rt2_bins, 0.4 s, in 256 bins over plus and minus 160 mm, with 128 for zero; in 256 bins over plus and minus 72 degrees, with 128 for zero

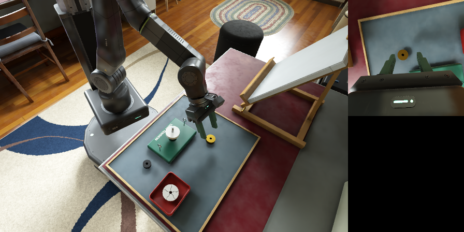R 538 194 84, 45 10 -89, 23 -97 0, 54. Camera 797 -129 670, -51 34 -79, 54 84 1

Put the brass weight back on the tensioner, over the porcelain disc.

0 132 136 112 128 128 131 131
